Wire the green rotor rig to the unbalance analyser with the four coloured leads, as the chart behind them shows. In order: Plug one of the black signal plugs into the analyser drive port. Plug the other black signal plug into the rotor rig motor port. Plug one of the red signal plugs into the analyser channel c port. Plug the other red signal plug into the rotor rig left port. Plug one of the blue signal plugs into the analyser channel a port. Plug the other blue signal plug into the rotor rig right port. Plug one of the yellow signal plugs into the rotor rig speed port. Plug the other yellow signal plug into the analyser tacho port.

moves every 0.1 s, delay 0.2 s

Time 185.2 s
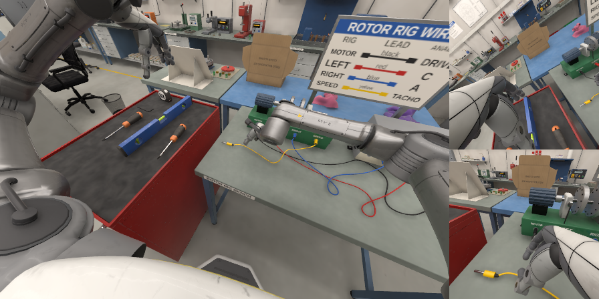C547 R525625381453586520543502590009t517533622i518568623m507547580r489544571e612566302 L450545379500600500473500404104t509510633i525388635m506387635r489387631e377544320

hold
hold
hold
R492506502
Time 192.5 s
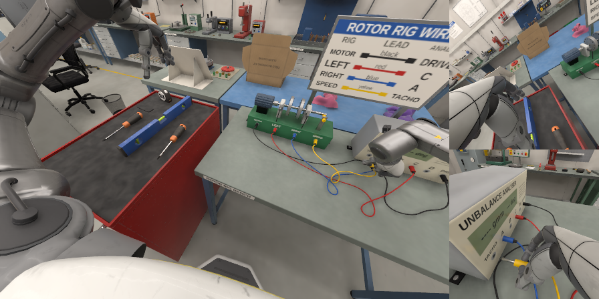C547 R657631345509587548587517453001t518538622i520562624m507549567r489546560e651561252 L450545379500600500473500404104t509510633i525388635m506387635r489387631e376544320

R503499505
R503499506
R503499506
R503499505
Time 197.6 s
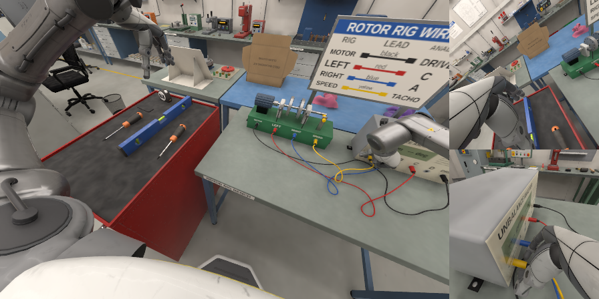C547 R662631354509586550587517454014t516529622i518572623m507547573r489545564e648563259 L450545379500600500473500404104t509510633i525388635m506387635r489387631e376544320

R487473474500489498500i500501500r500499504
R473475469500483497500
R458479468500480496500
R445486474500480497500i500499500m500500501
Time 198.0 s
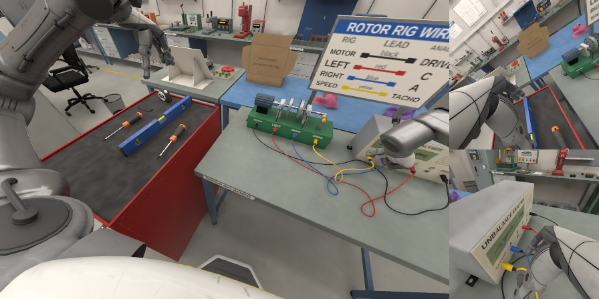C547 R657620345506586551592515464025t515523622i517580623m507547579r489544570e652555250 L450545379500600500473500404104t509510633i525388635m506387635r489387631e376544320

R438493481500482497500
R436496485500483497500
R436497486499483497500
R435496485499483498500
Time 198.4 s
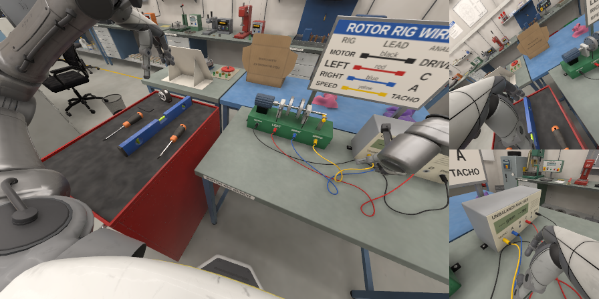C547 R633615336497585552599509491024t515523622i517579623m507547580r489544571e655550241 L450545379500600500473500404104t509510633i525388635m506387635r489387631e377544320

R435496484500483498500
R435496484500483497500
R436496485500484497500
R440496487500485498500
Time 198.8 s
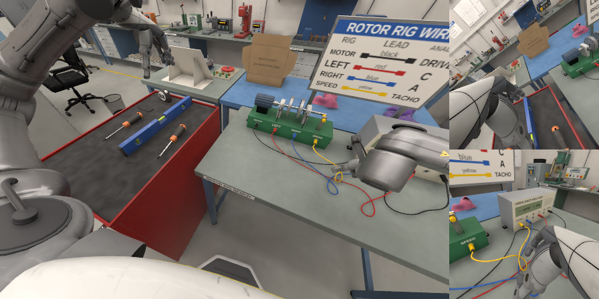C547 R605613329488586550599505516024t515523622i517579623m507547580r489544571e653552247 L450545379500600500473500404104t509510633i525388635m506387635r489387631e377544320

R447497488500486498500e484510537
R459498490499489498500
R471498493500492499500
R485499496
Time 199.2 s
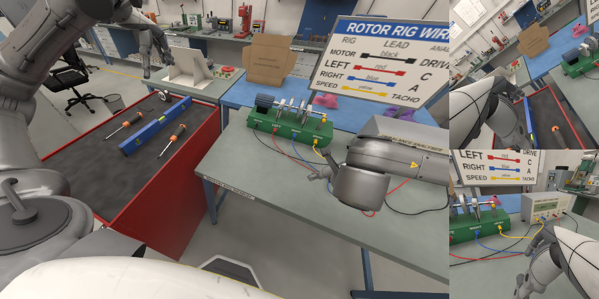C547 R581612323481586547593500536024t515523622i517579623m507547580r489544571e648557262 L450545379500600500473500404104t509510633i525388635m506387635r489387631e377544320

hold
hold
hold
hold
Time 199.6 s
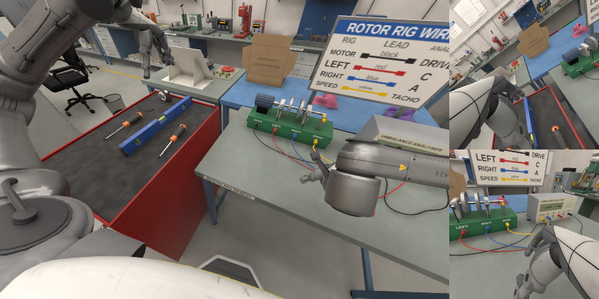C547 R575612322480586546591500541024t515523622i517579623m507547580r489544571e644559269 L450545379500600500473500404104t509510633i525388635m506387635r489387631e377544320

hold
R500499498
hold
hold
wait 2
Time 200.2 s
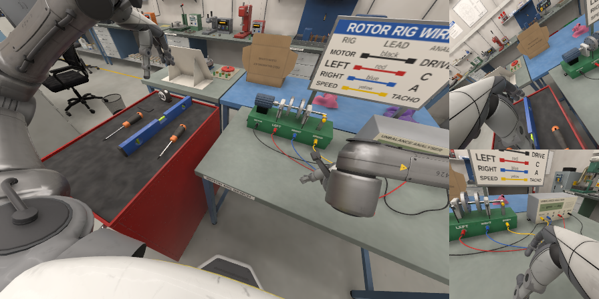C547 R575612322479586546591500541024t515523622i517579623m507547580r489544571e644559268 L450545379500600500473500404104t509510633i525388635m506387635r489387631e377544320

hold
hold
hold
hold
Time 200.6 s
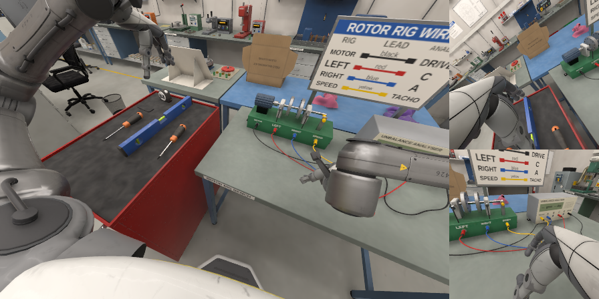C547 R575612322479586546591500541024t515523622i517579623m507547580r489544571e644559269 L450545379500600500473500404104t509510633i525388635m506387635r489387631e377544320

hold
hold
